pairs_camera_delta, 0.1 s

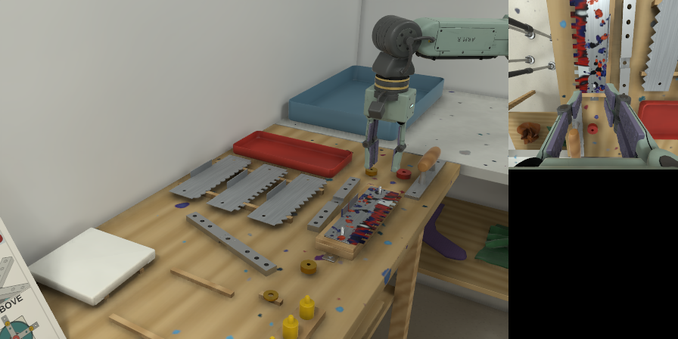R 261 -20 1079, 1 90 43, -84 -22 49, 38. Base. Camera 1366, 0 -90 -43

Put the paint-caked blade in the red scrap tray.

position x=-33 y=+12 z=-25 rotation rx=-0.1 ry=+0.0 rz=+0.2 | base forward=+0 left=+0 turn_left=+0.0
